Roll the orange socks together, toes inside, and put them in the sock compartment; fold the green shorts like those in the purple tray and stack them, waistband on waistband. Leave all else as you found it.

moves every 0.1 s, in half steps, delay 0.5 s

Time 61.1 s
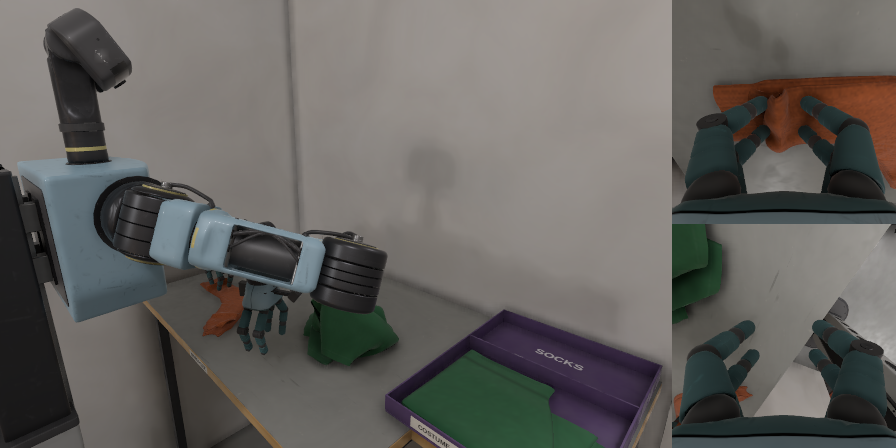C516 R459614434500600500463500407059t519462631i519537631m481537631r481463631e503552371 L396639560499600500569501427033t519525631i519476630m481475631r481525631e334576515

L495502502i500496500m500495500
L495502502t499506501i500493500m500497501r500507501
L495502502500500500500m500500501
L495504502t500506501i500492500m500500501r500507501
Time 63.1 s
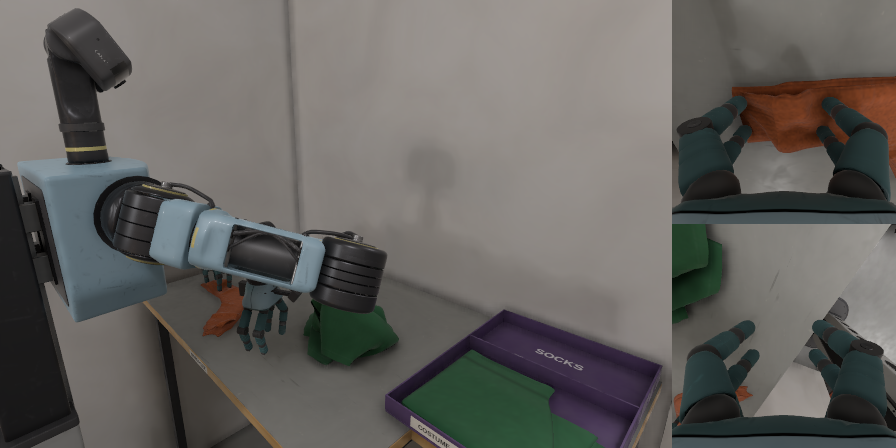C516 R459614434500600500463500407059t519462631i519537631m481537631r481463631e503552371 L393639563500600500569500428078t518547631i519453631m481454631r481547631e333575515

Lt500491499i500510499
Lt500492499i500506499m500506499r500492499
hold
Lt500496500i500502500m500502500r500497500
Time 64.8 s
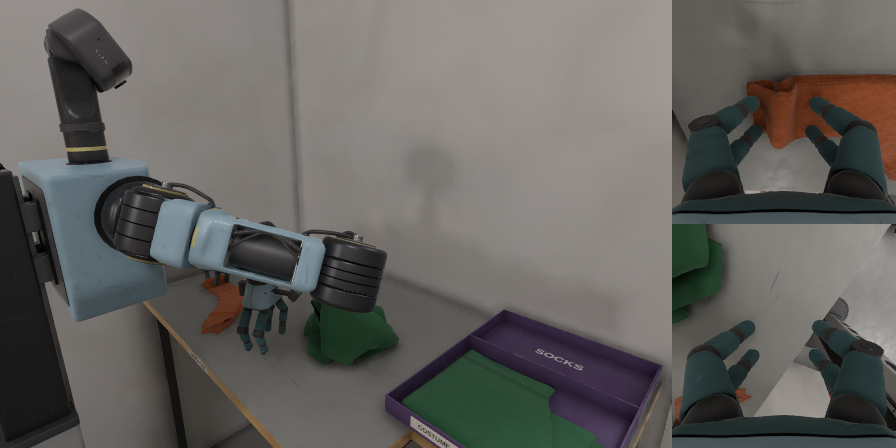C516 R459614434500600500463500407059t519462631i519537631m481537631r481463631e503552371 L392634564500600500569501428051t518534631i519467631m481467631r481534631e332574516

L478500522t500488497i500517495m500517495r500483495
L479502520t500497500i500504500m500504500r500496500
L483504517t500490498i500515496m500515496r500485496
L487510512t500502502i500498502m500498502r500502502
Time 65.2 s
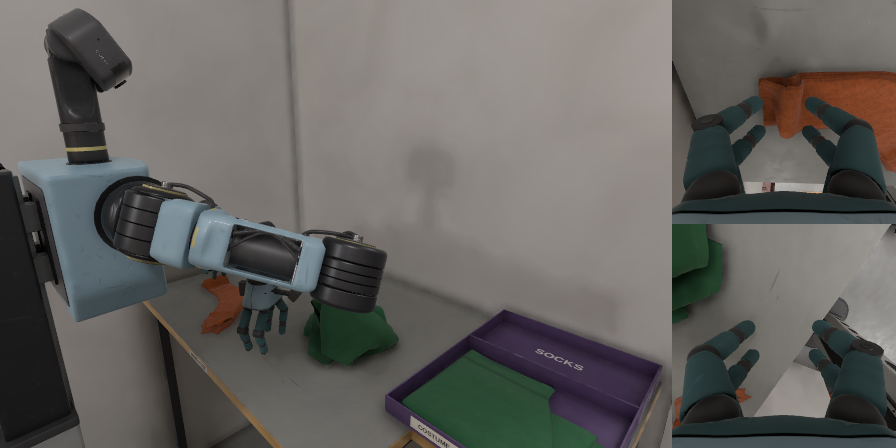C516 R459614434500600500463500407059t519462631i519537631m481537631r481463631e503552371 L390630566500600500569500427039t518528630i519472631m481472631r481528630e331572517

L491516507t500494499i500509498m500509498r500491498
L495524502t500502502i500494503m500494503r500506503
L498528499
L501530496
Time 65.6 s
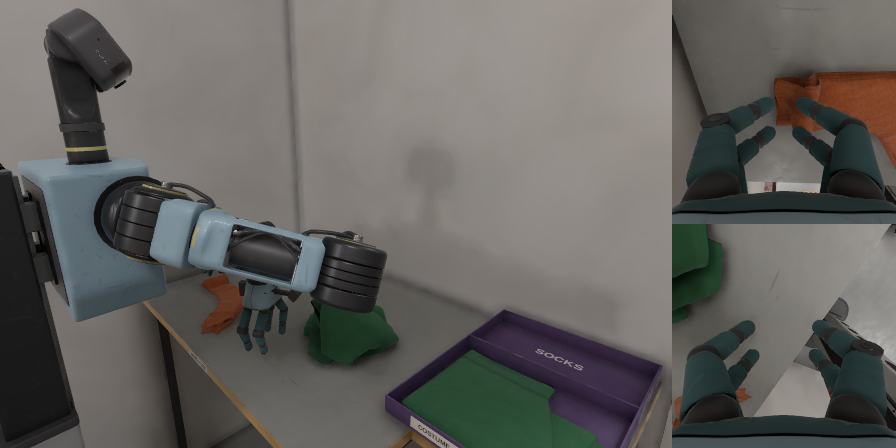C516 R459614434500600500463500407059t519462631i519537631m481537631r481463631e503552371 L386630570499600500569500427022t518521630i519482629m481482629r481518629e330571517

L505526493
L503518493
hold
hold
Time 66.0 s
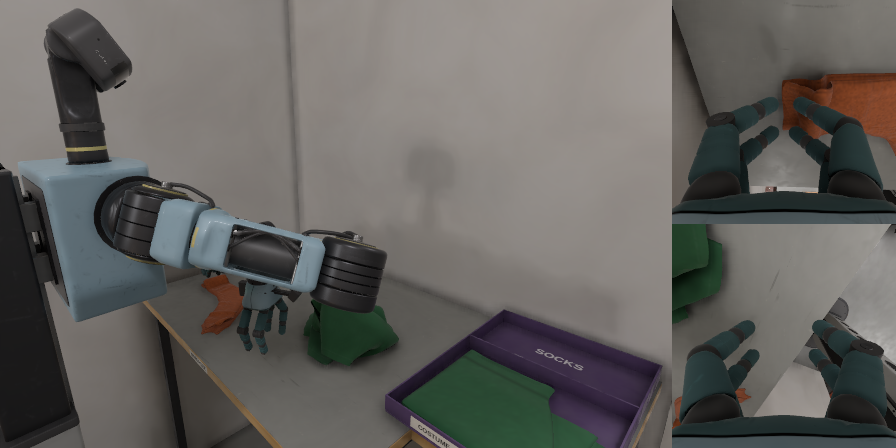C516 R459614434500600500463500407059t519462631i519537631m481537631r481463631e503552371 L385633571499600500569500427017t518518630i519485630m481485630r481515629e331571517

hold
hold
hold
L501500498
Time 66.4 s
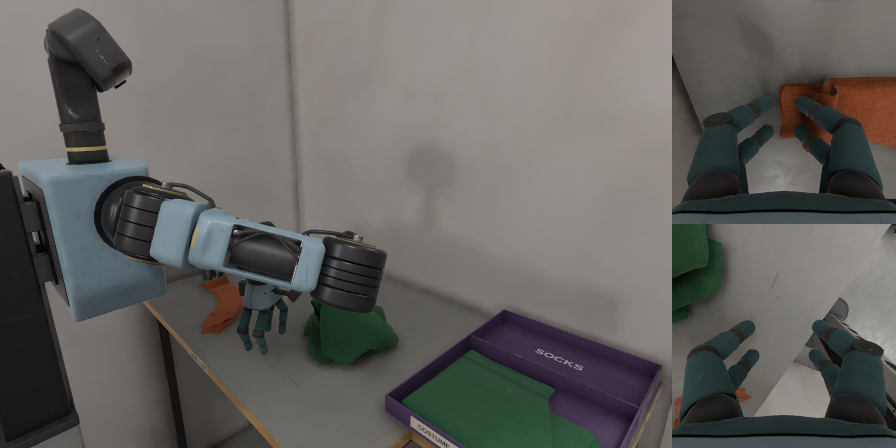C516 R459614434500600500463500407059t519462631i519537631m481537631r481463631e503552371 L385637571499600500569500427023t518520631i519481631m481481631r481520631e332573517

L501504496
L502506494
L502508494
L502508494
L503510493t500501500
L498498499
hold
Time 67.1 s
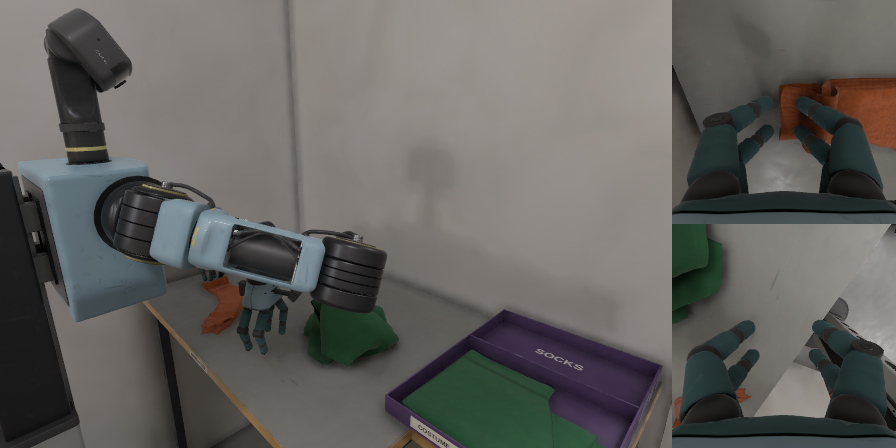C516 R459614434500600500463500407059t519462631i519537631m481537631r481463631e503552371 L386638570499600500569500427023t518520631i519481631m481481631r481520631e332573516

Lt500503501
Lt500503501r500502501
hold
Lr500501500
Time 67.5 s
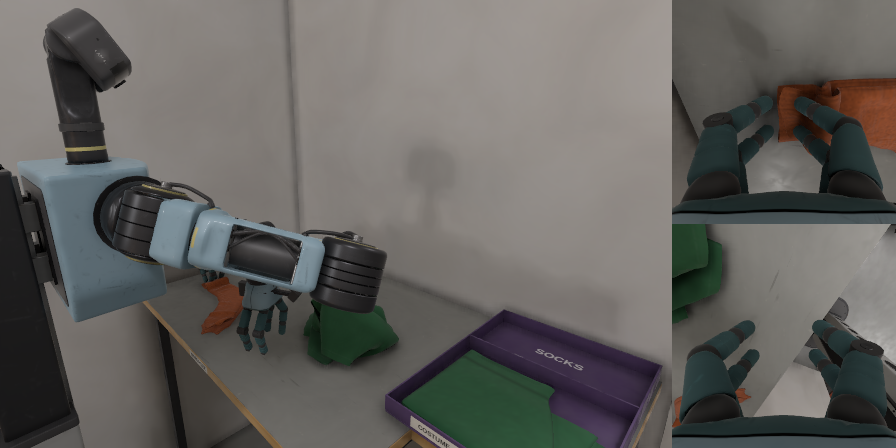C516 R459614434500600501463500407059t519462631i519537631m481537631r481463631e503552371 L386639570500600500569500428021t518518630i519481631m481481631r481519631e332574516

hold
hold
hold
L496502500t501501500
L493502506
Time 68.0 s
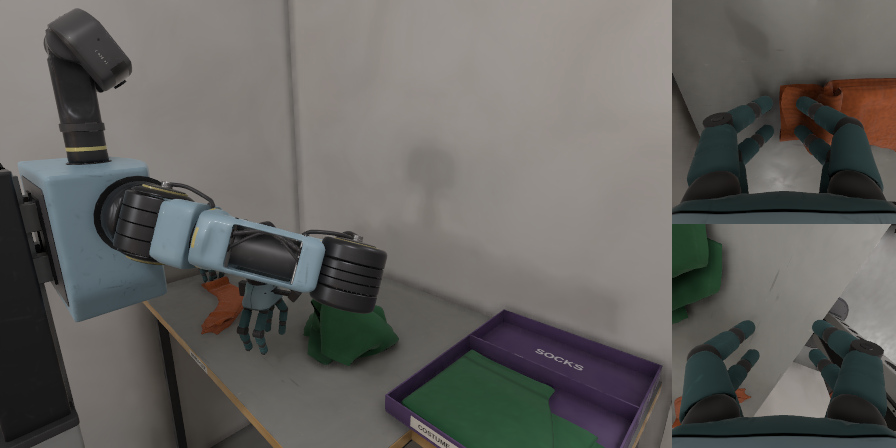C516 R459614434500600500463500407059t519462631i519537631m481537631r481463631e503552371 L386638570500600500569500428024t518521631i519481631m481481631r481520631e332573516

L491500507
L490500509
L487502510
L487502510t500499500
L487500510t499499500r500499500
L490500509t499498500
L489502511
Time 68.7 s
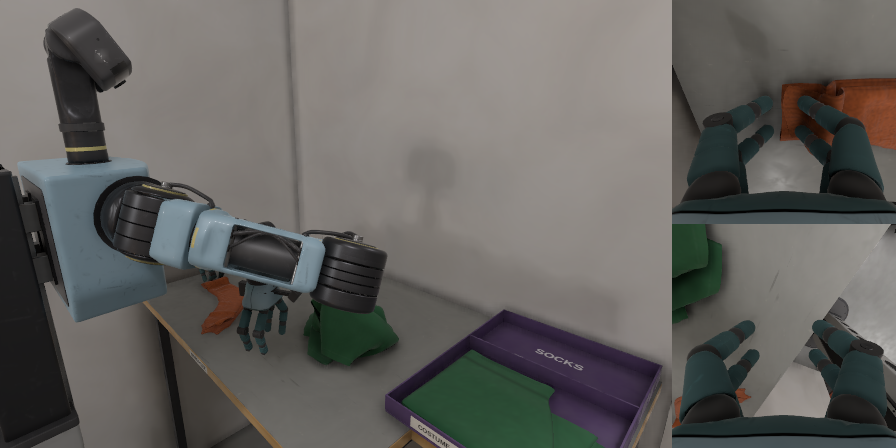C516 R459614434500600501463500407059t519462631i519537631m481537631r481463631e503552371 L385638571500600500569500427025t519522631i519481631m481481631r481521631e332573516

L490502509
L490500509
L488500508
L487502510
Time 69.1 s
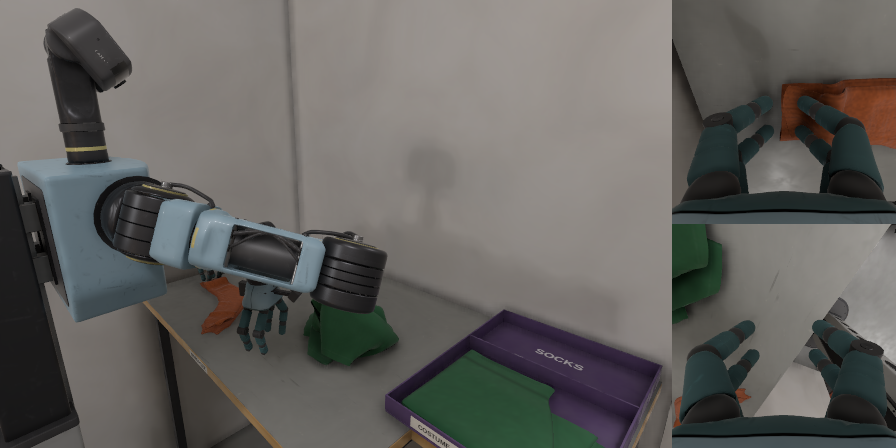C516 R459614434500600500463500407059t519462631i519537631m481537631r481463631e503552371 L383639573500600500569500428024t519521631i519481631m481481631r481521631e332573517

L489502511
L489502511
L490502509
hold
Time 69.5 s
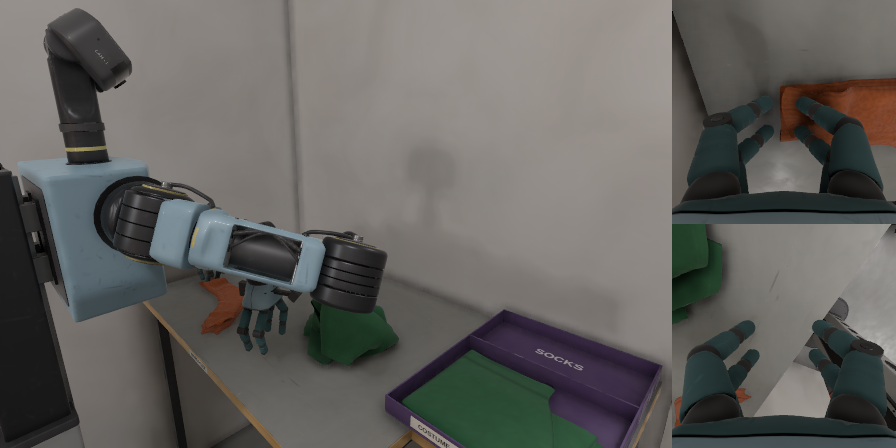C516 R459614434500600500463500407059t519462631i519537631m481537631r481463631e503552371 L382639575500600500569500428023t518520631i519481631m481481631r481520631e332573517

hold
hold
hold
L500480494
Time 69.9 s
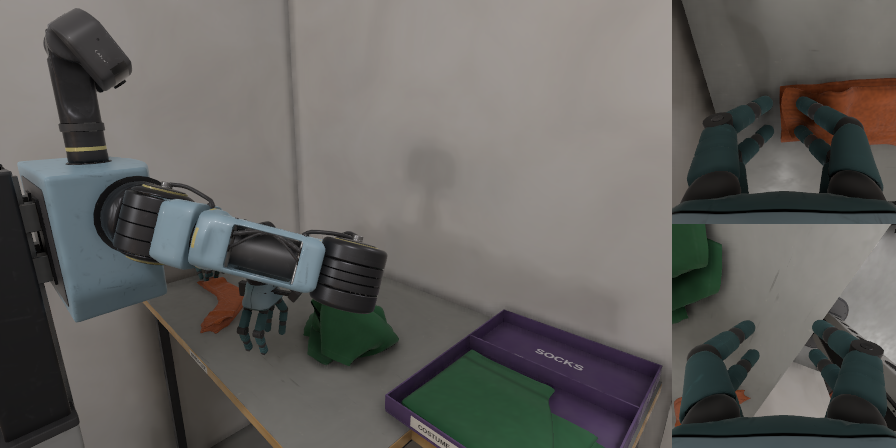C516 R459614434500600500463500407059t519462631i519537631m481537631r481463631e503552371 L380639576500600500569500428023t518520631i519481631m481481631r481520631e333572517

L504460489500502500500t501500500i500499500m500499500
L508450480500508500500
L513454468500516500500t500501500i500498500m500498500r500501500
L519464454500522500500i500499500m500499500
L522470440500524500500t500502500i500499500m500499500r500502500
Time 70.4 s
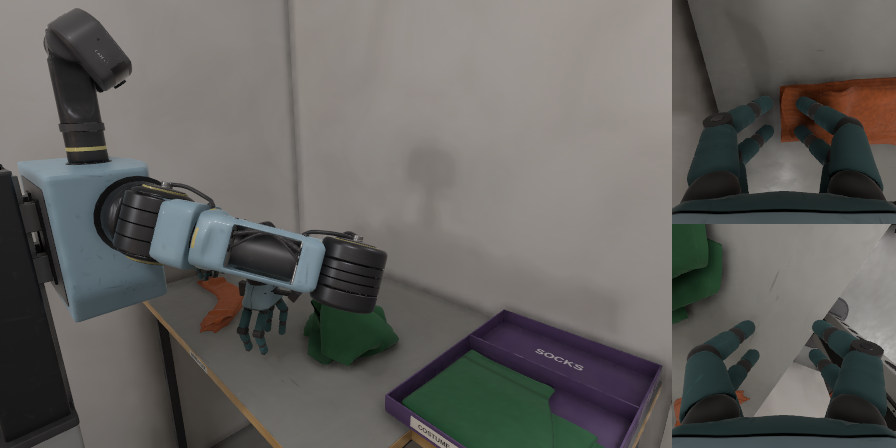C516 R459614434500600500463500407059t519462631i519537631m481537631r481463631e503552371 L379639577500600500569500428023t518520631i519481631m481481631r481520631e333572517

L527472422500526500500i500499500m500499500
L530474409500528500500i500498500m500498500r500502500
L533478395498530499500t500501500r500501500
L534484387498532499500t500501500r500501500
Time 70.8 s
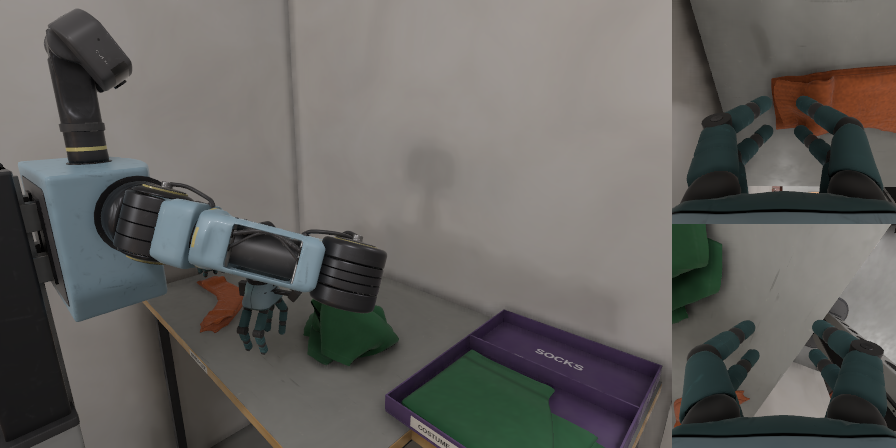C516 R459614434500600500463500407059t519462631i519537631m481537631r481463631e503552371 L381632574500600500565500424025t519520631i519479631m481479631r481520631e330570517

L536488383498532499500r500501500
L536494383500532500500t500501500i500499500m500499500
L536498383500532500500r500501500
L534502382502532501500t500501500i500499500m500499500r500501500
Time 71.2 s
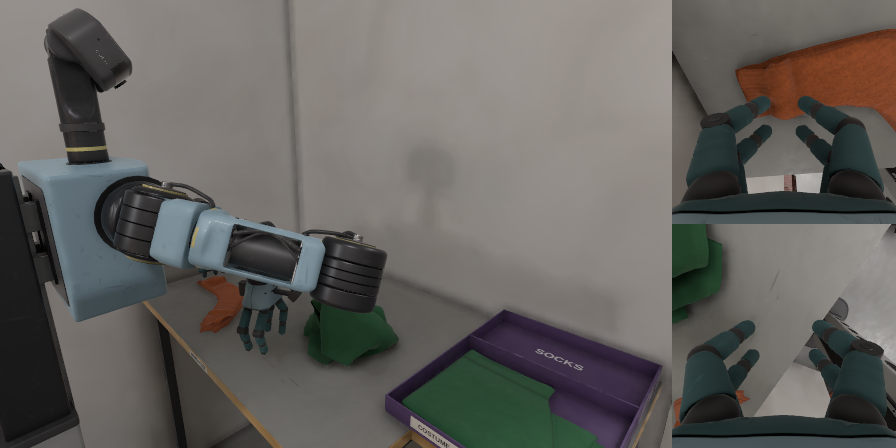C516 R459614434500600500463500407059t519462631i519537631m481537631r481463631e503552371 L386627562500600501553501415028t519522631i519478631m481478631r481522631e325568516

L534504382502530501500m500499500r500501500
L534506382502530501500t500501500i500499500m500499500r500501500
L533508384502530501500r500501500
L531508390502528501500t500501500i500499500m500499500r500501500
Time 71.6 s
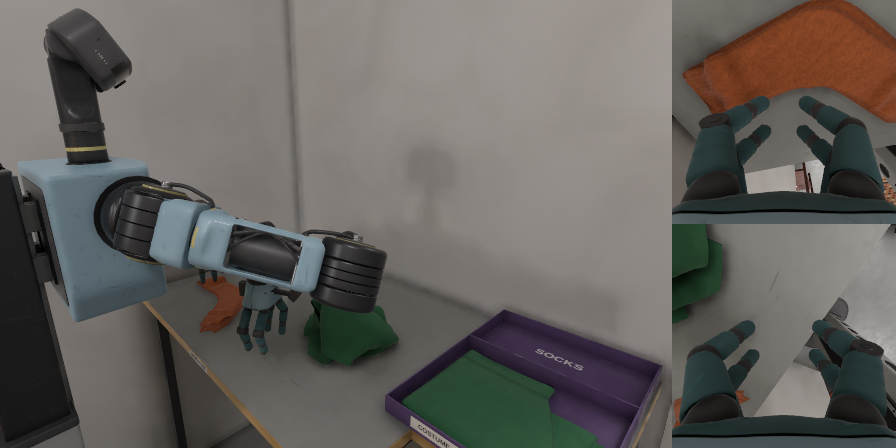C516 R459614434500600500463500407059t519462631i519537631m481537631r481463631e503552371 L392626543500600502537502407030t519523631i519477631m481477631r481523631e321568514

L530510398503528499500r500501500
L528512403503526499500t500501500i500499500m500499500r500501500
L526514413503524499500r500501500
L523516421503522499500
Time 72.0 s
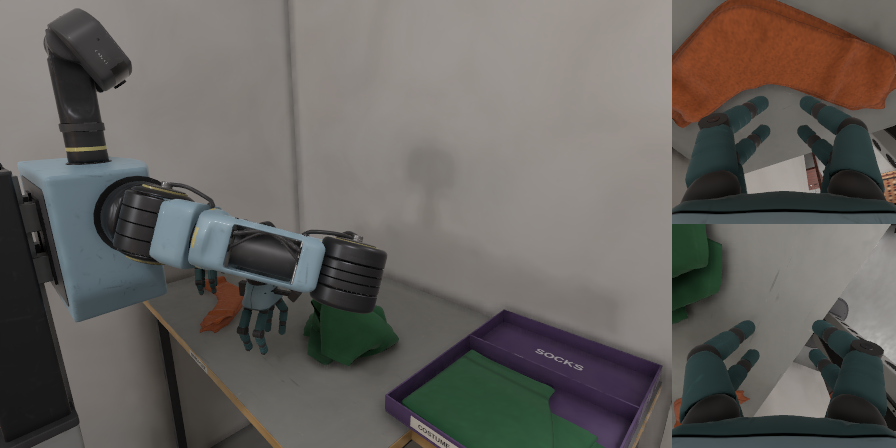C516 R459614434500600500463500407059t519462631i519537631m481537631r481463631e503552371 L398626524499600504520504402032t519524631i519476631m481476631r481524631e322571512

L519518430504520501500
L518522438504520501500
L514534448504516501500
L513544456503512499500
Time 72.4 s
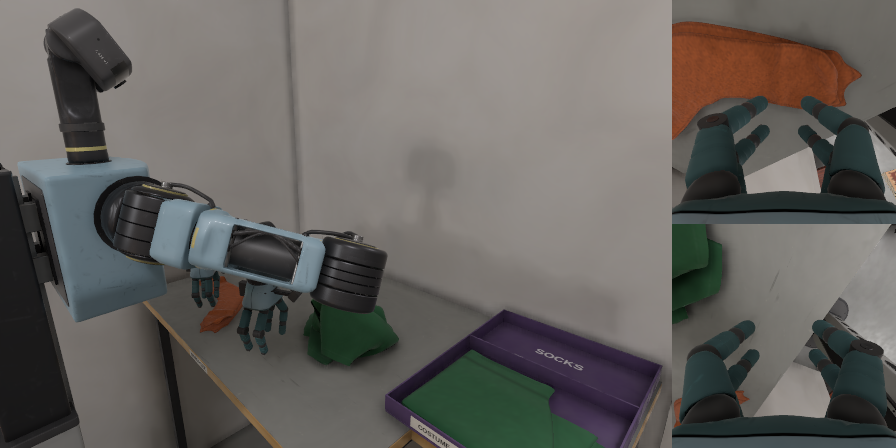C516 R459614434500600500463500407059t519462631i519537631m481537631r481463631e503552371 L403628508500600506504506400034t519525631i519475631m481475631r481525631e326577510

L508538469
hold
hold
hold
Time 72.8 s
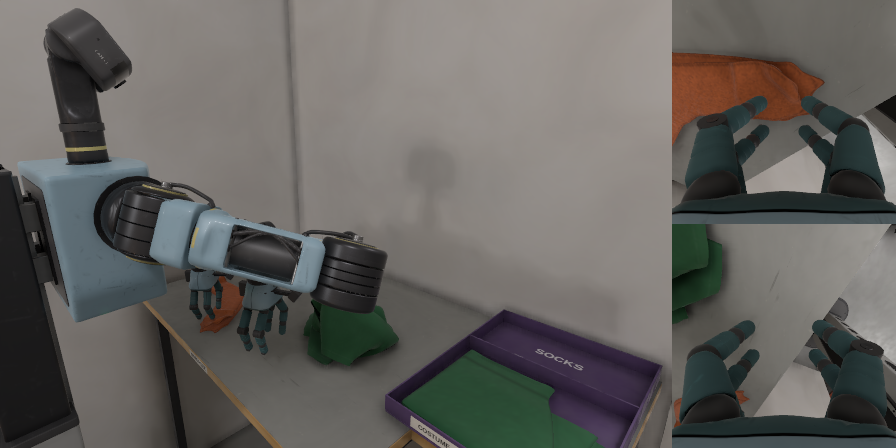C516 R459614434500600500463500407059t519462631i519537631m481537631r481463631e503552371 L407632497500600508492508401034t519525631i519475631m481475631r481525631e331583507

hold
hold
hold
L497500501
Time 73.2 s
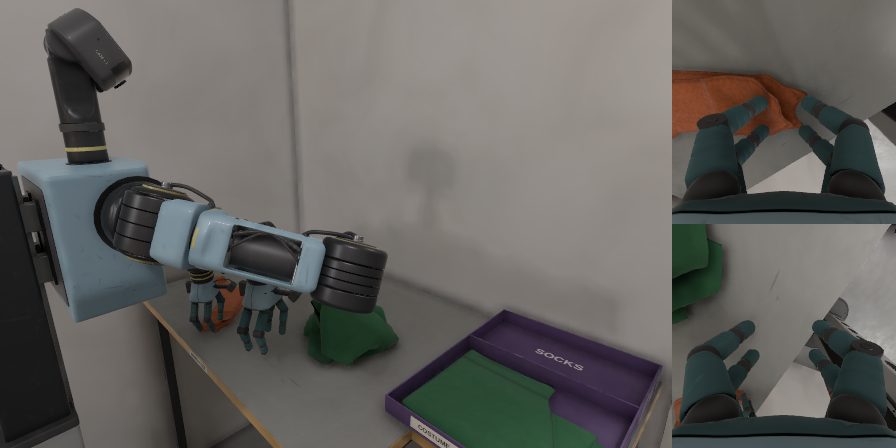C516 R459614434500600500463500407059t519462631i519537631m481537631r481463631e503552371 L408637492501600509489509401034t519525631i519475631m481475631r481525631e333587504

hold
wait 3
L498500499
L498504499
L498506499
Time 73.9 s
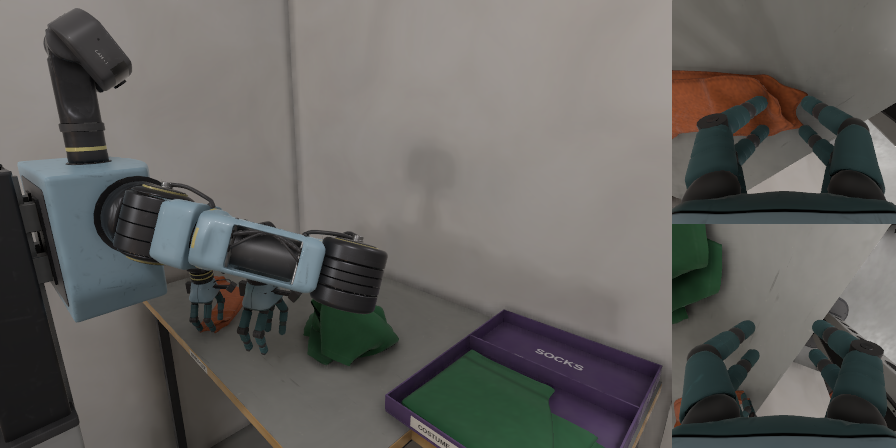C516 R459614434500600500463500407059t519462631i519537631m481537631r481463631e503552371 L408637492501600509489509401034t519525631i519475631m481475631r481525631e333587504

L500508500
L501508498
L501508498
L501510498
L498500499
Lt500501500r500501500
hold
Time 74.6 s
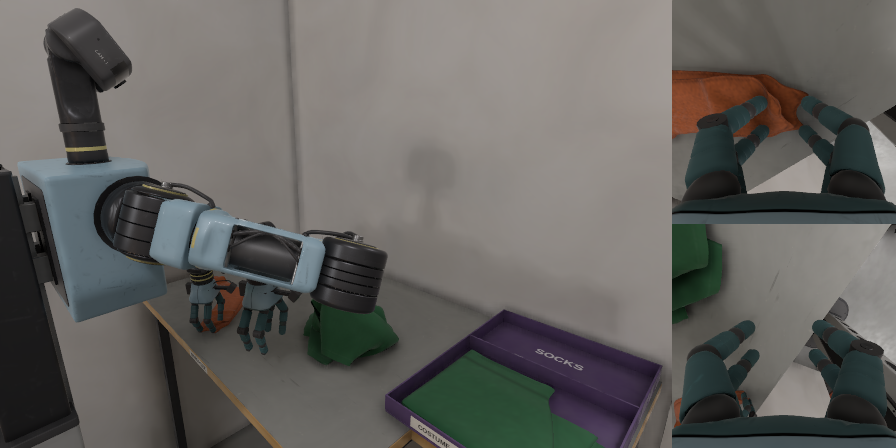C516 R459614434500600500463500407059t519462631i519537631m481537631r481463631e503552371 L408638492501600509489509401034t519525631i519475631m481475631r481525631e333587504

Lt499502500
Lr500501500
hold
hold
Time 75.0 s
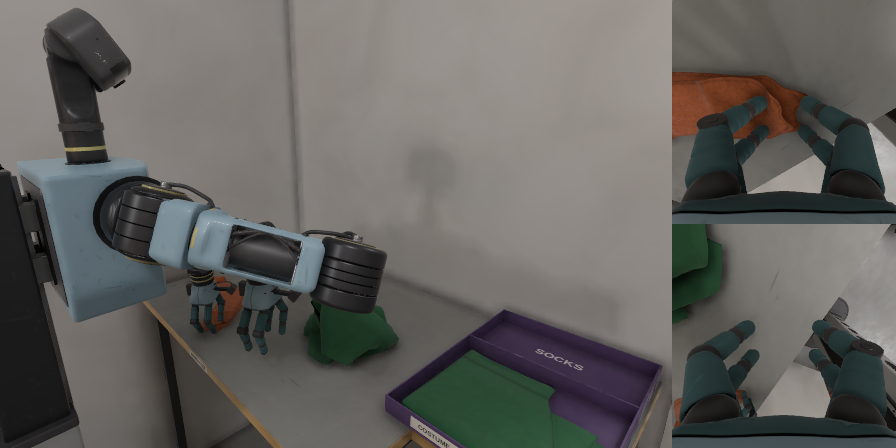C516 R459614434500600501463500407059t519462631i519537631m481537631r481463631e503552371 L408639492501600509489509401033t519525631i519475631m481475631r481525631e333587504

hold
hold
L498502499t501500500
hold
L498504499t500499500i500503499m500503499r500499500
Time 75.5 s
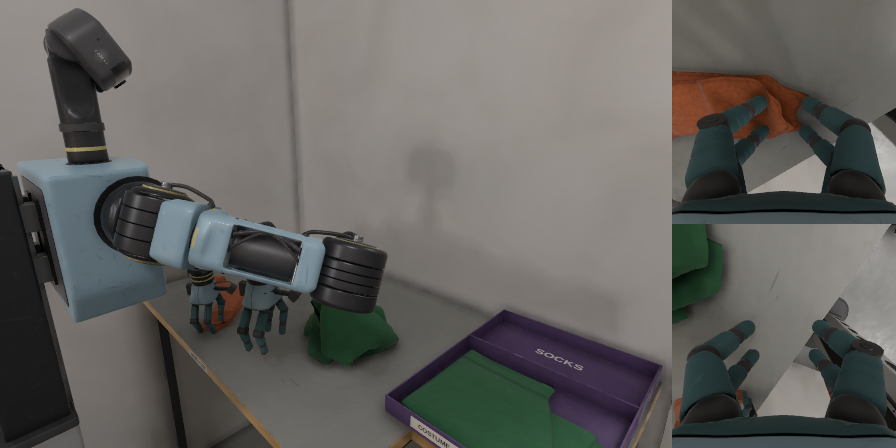C516 R459614434500600501463500407059t519462631i519537631m481537631r481463631e503552371 L408639492501600509489509401035t519526631i519475631m481475631r481526631e333587504

Lt500494499i500511497m500511497r500490498
Lt500488497i500519494m500519494r500482495
Lt500487496i500520493m500520493r500480494
Lt500492498i500512497m500511497r500489497
Lt500498500i500502500m500502500r500498500
L499502497t500501502i500497503m500498502r500502502
Lt500502502i500496503m500497503r500503503
L498504499i500495503m500496503r500504503
L500504500
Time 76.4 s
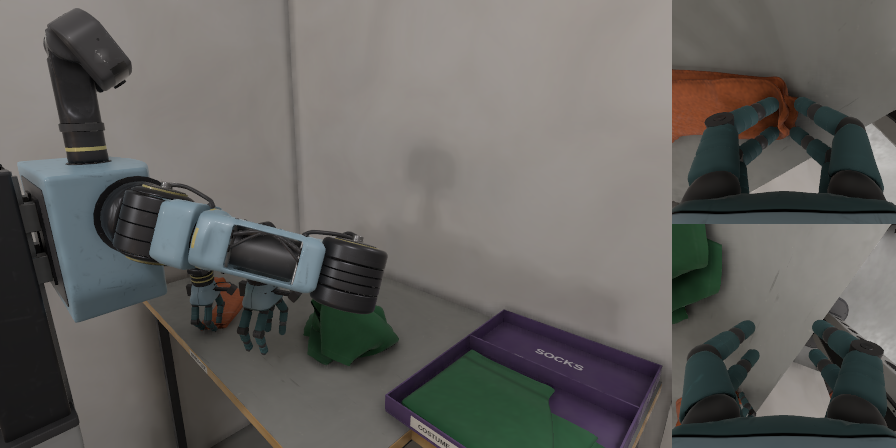C516 R459614434500600500463500407059t519462631i519537631m481537631r481463631e503552371 L408639492501600509489509401009t519516628i519490627m481490627r481511627e333587504

hold
Lt500501501
L498504499i500497501m500497501r500504501
Lt500503501i500495502m500495502r500506502
Lt500505501i500491502m500491502r500509502
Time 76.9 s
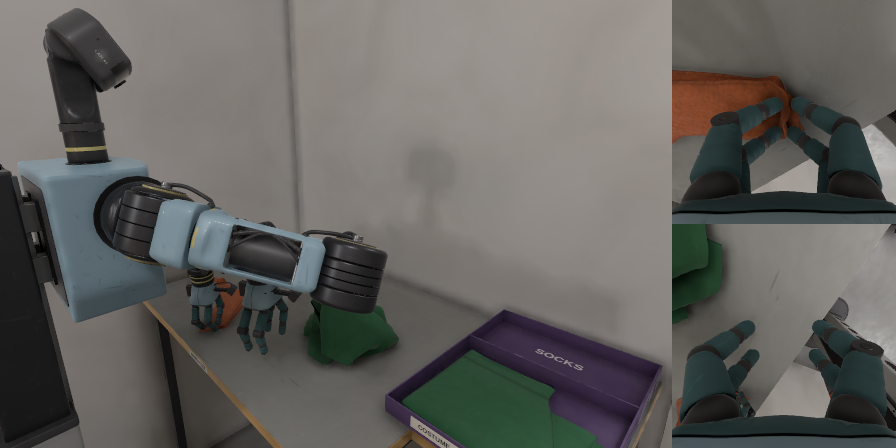C516 R459614434500600501463500407059t519462631i519537631m481537631r481463631e503552371 L408640492501600509489509401008t519515630i519491629m481490629r481511629e333587504

L498502499t500507501i500490502m500490502r500510502
Li500490501m500490501r500510502
L498504499t500506501i500491501m500491501r500510502
Lm500493501r500510502
Lt500504501i500495501r500511502
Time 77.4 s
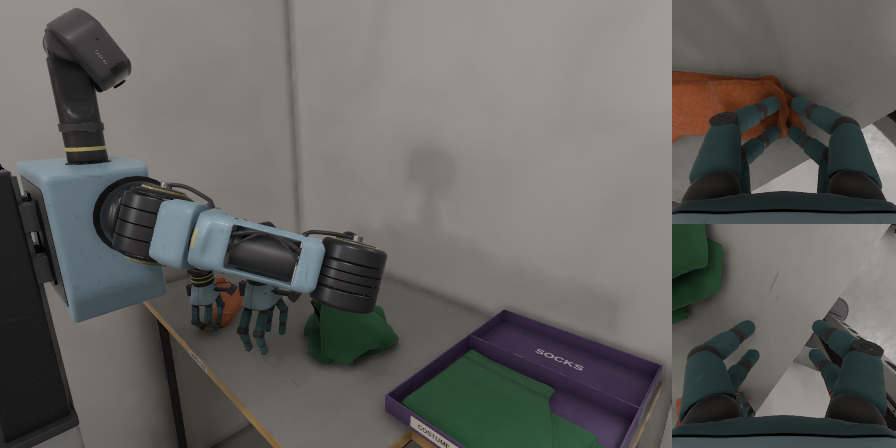C516 R459614434500600501463500407059t519462631i519537631m481537631r481463631e503552371 L408639492501600509489509401011t519516630i519488630m481488630r481512629e333587504

Lt500501500i500501500m500501500r500503501
L499502497t500494498i500511497m500511497r500492498
Lt500488497i500519494m500519494r500484495
L498502499t500486495i500522491m500522491r500480492
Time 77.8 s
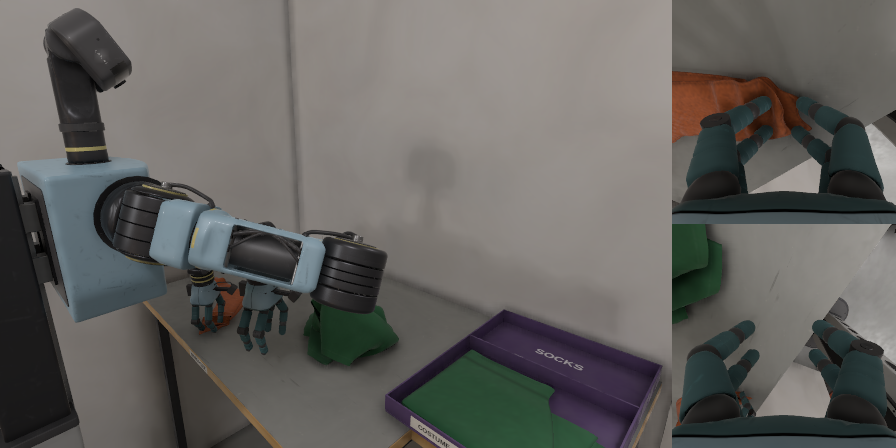C516 R459614434500600500463500407059t519462631i519537631m481537631r481463631e503552371 L408639493501600509489509401026t519521631i519478631m481478631r481517630e333587504

L498502499t500489496i500516493m500517493r500484493
L498502499t500494499i500508498m500509498r500492498
L498502499t500498500i500503500m500504499r500496499
L498504499t500500501i500500501m500501500r500499501
Lt500500501i500499501m500500501r500500501
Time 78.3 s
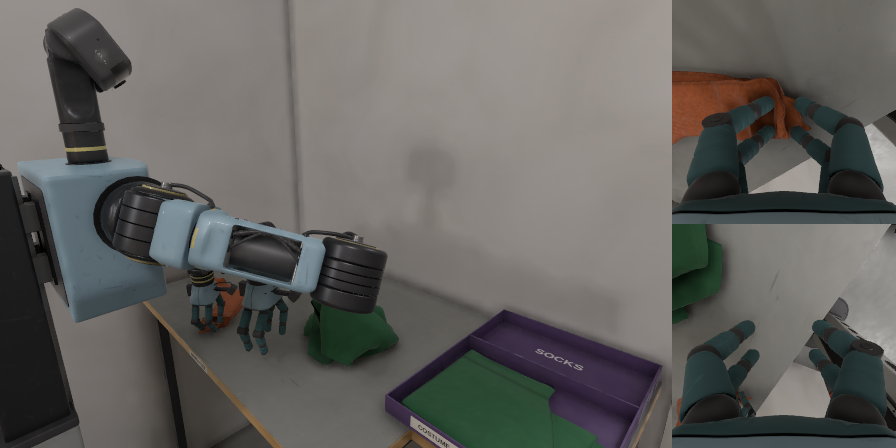C516 R459614434500600500463500407059t519462631i519537631m481537631r481463631e503552371 L408639492501600509489509401014t519516629i519485629m481485629r481512628e333587504

Lt500501501i500497502m500499502r500502502
Li500497502m500498502
Li500497502r500502502
L498504499t500501501r500502501
Lt500502501i500497501m500497501r500504501
Li500497502m500496502r500506502
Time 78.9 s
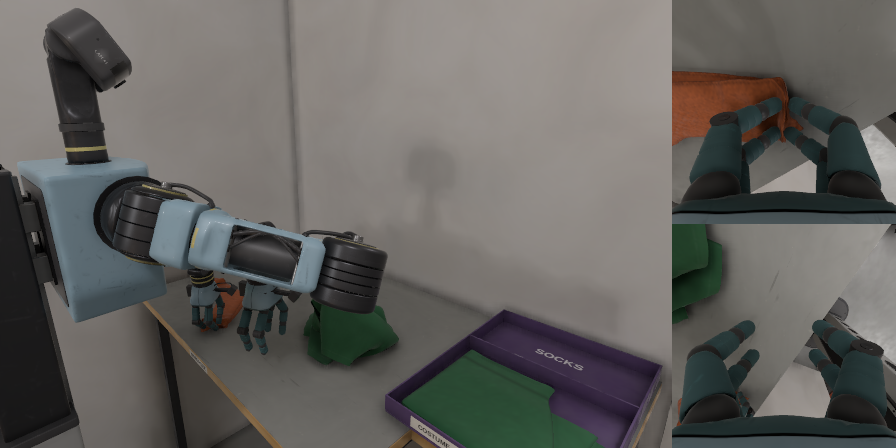C516 R459614434500600501463500407059t519462631i519537631m481537631r481463631e503552371 L408640492501600509489509401005t518512629i519491628m481490628r481508628e333587503

L498504499t500502501i500496502r500507502
L498502499i500498501m500498501r500503501
Lt500495498i500507497m500507497r500493497
Lt500489495i500516493m500516493r500484493
Lt500487494i500519491m500519491r500481491
L498502499
L498504499
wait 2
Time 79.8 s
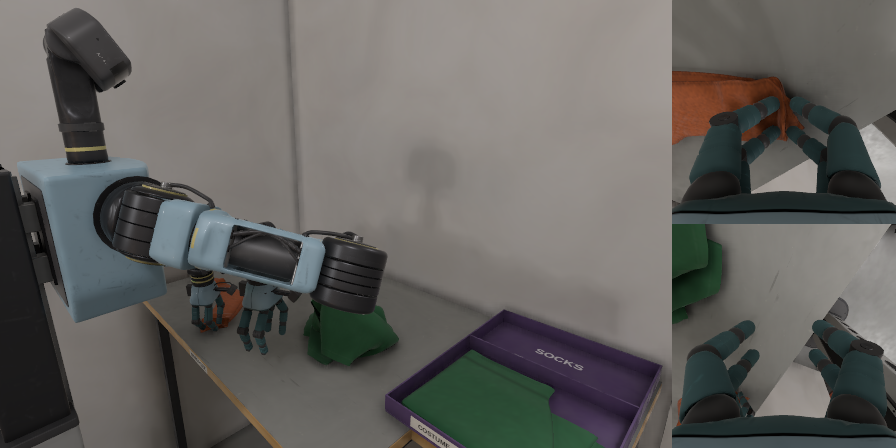C516 R459614434500600501463500407059t519462631i519537631m481537631r481463631e503552371 L408639492501600509489509401008t518513630i519489630m481489630r481510629e333587504

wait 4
L498502499
hold
hold
L498504499
hold
hold
L497498501493500501500
L499492504487500501500
L499486508480500503500
L500480511478500502500
L501478513475500503500
